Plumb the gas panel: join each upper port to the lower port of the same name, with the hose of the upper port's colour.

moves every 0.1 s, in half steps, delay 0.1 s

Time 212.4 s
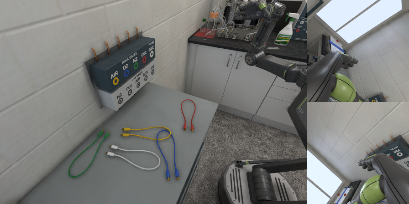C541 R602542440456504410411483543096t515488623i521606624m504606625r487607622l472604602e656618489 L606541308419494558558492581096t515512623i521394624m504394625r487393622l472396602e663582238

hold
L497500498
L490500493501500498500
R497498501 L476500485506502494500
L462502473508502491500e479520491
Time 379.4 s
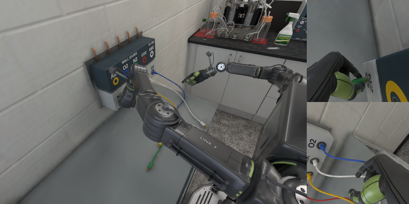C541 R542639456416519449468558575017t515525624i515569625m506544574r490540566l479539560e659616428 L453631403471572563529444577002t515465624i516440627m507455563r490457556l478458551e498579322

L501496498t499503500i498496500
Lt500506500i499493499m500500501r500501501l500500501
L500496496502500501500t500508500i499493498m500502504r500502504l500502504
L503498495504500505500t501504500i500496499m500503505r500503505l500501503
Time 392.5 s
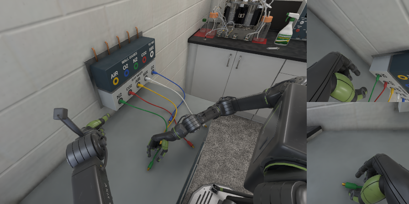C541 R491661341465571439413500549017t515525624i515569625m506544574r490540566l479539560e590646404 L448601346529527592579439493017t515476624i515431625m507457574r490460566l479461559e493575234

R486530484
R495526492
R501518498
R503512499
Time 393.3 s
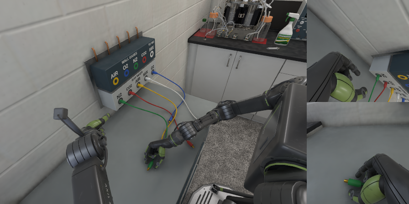C541 R488669338466571438413500548014t516527624i516567625m506544573r490540565l479539559e589648399 L448601346529527592579439493017t515476624i515431625m507457574r490460566l479461559e493575234

Rt501520494i503481494m500500497r500500497l501500497
Rt498491502i499509502m500500502r500500502l500500502
Rt498489503i498512503m500500502r500500502l500500502
Rt497487502i497512502m500500502r500500502l500500503
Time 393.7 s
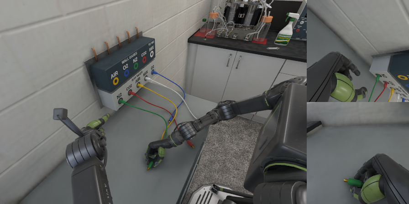C541 R488669338466571438413500548007t517532623i516563624m506544572r490540565l479539558e589648399 L448601346529527592579439493017t515476624i515431625m507457574r490460566l479461559e493575234

Rt497490501i498509501m500500501r500500501
Rt497493501
hold
R503504502500500500500t497497500
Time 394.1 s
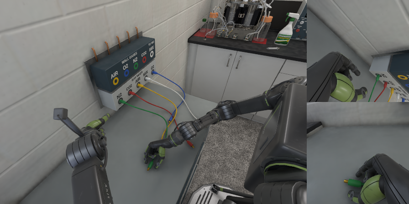C541 R488668338466571438413500548021t516522625i515572626m506544574r490540566l479539560e589648399 L448601346529527592579439493017t515476624i515431625m507457574r490460566l479461559e493575234

Rt497498500i499501500
Rt497499499i499500500
Rt497500500i499499500
R503508499t497501500i500498500
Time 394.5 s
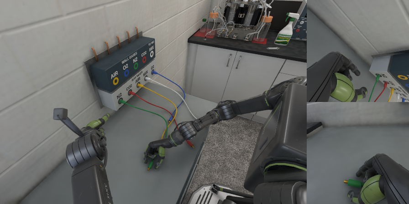C541 R488668338465570438412500548022t515521625i515573626m506544574r490540566l479539560e589648400 L448601346529527592579439493017t515476624i515431625m507457574r490460566l479461559e493575234

R503510499t497502500i500497500
Rt497503500i500497500
R503510499i499496500l500500499
Rt496504499
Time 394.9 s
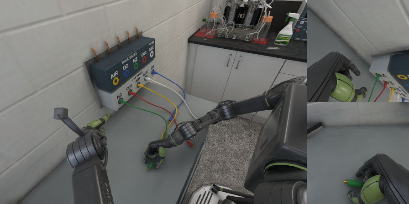C541 R488668338465570438412500548021t516521625i515572626m506544574r490540566l479539560e589649399 L449601346529527592579439493017t515476624i515431625m507457574r490460566l479461559e493575234

Rt496504499i500495499
Rt496504499
Rt496504499
Ri500497499
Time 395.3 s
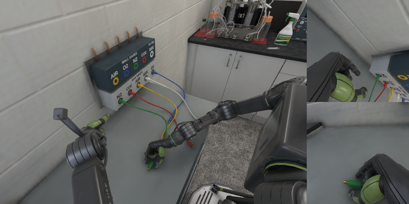C541 R488669338465570438412500548017t516524624i515568625m506544574r490540566l479539559e589649399 L449601346529527592579439493017t515476624i515431625m507457574r490460566l479461559e493575234

hold
hold
Ri499500500
R502504501t495502500e498496503
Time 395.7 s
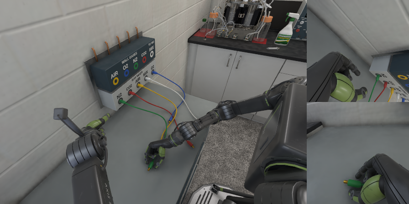C541 R488669338466570438412500548015t516525624i515567625m506544574r490540566l479539559e589648399 L449601346529527592579439493017t515476624i515431625m507457574r490460566l479461559e493575234

R502500501i500501501
R502496501i500501501
R503494502t495502499i500501500
Ri500501500
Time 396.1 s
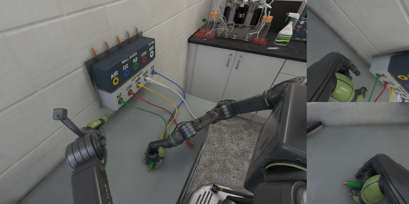C541 R488668338466571438412500548015t514526625i515568626m506544574r490540566l479539559e588648400 L448601346529527592579439493017t515476624i515431625m507457574r490460566l479461559e493575234

hold
L504496500
Rt499499500
Rt500498500
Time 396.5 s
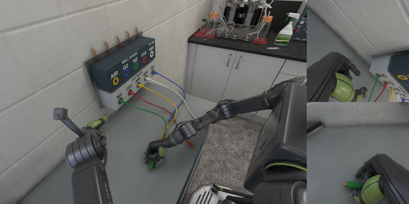C541 R488668338466571438413500548014t512527624i515569626m506544574r490540566l479539559e588648400 L448601346529527592579439493017t515476624i515431625m507457574r490460566l479461559e493575234

hold
Rt501498501
Rt501498501
R503494499t502498501
